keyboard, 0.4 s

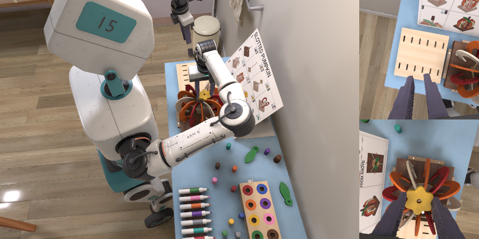R 57 904 636, 0 100 -1, -100 0 -9, 48. L -11 834 894, 13 99 6, 42 0 -91, 19. Base. Camera 1138, -5 87 49, 100 6 0

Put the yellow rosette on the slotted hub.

R> a2 r2 w16 e1 x10
